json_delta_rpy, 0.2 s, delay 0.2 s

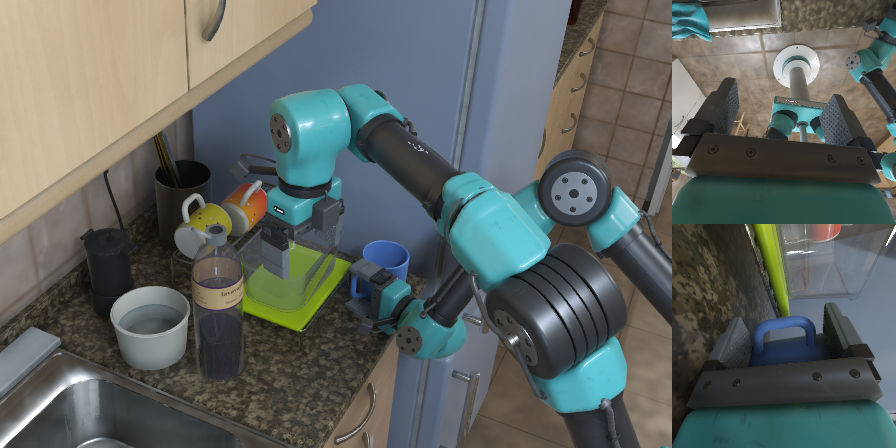R 731 -74 56, 100 -2 2, -2 0 100, 81. L 592 258 392, 0 0 -100, 0 -100 0, 94. Camera -30 987 1103, 50 -65 -57, -77 -64 5

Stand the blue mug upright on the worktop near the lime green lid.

{"right": {"position": {"x": -18.0, "y": 14.4, "z": 0.2}}}
